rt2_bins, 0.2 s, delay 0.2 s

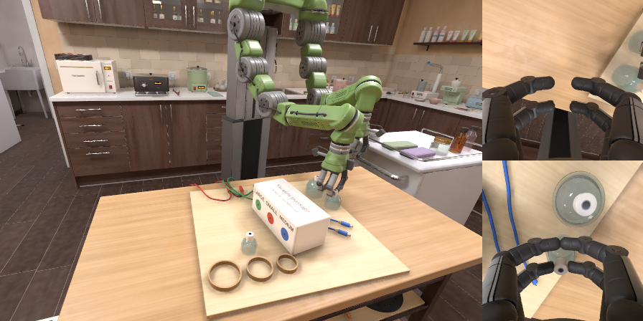R 575 -180 57, 0 0 -100, -13 99 0, 0, tips 18 -9 130, 18 5 130, -18 13 130, -18 -19 131. L 530 -3 127, 0 0 -100, 0 -100 0, 20, tips 18 18 130, 18 -18 130, -18 -18 130, -18 18 130. Base. Camera 947 -859 479, -72 56 -41, 60 80 5

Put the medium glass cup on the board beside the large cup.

0 128 128 128 128 128 128 189 128 127 128 128 129 127 128 128 128 128 128 128 128 128 128 128 128 128 215 128 128 128 128 128 128 128 128 128 128 128 128 128 128 128
